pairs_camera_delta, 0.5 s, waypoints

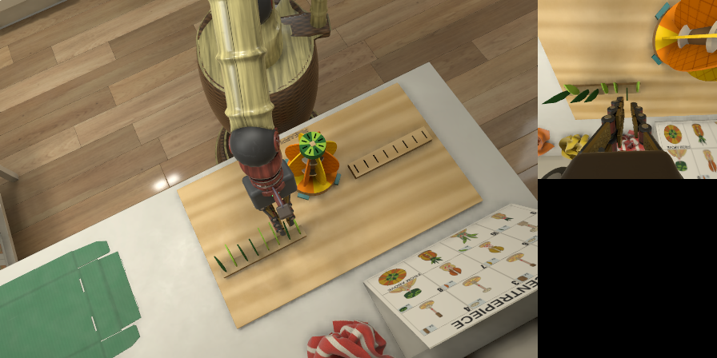R 34 94 913, 21 56 80, 89 -44 8, 13. Camera 1028, -8 -33 -94

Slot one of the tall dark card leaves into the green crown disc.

position x=+3 y=+16 z=+45 rotation rx=+0.0 ry=+0.1 rz=+0.5
